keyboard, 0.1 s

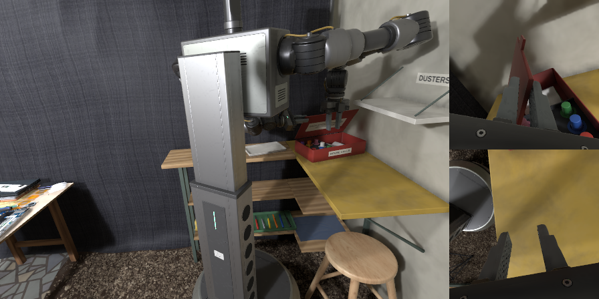R 464 317 1012, 0 100 0, 97 0 23, 35. L 409 326 1226, 99 5 15, 10 57 -81, 14. Base. Camera 548, -3 36 93, 100 8 0

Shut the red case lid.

L> d2 f6 s7 i3 j1 x1
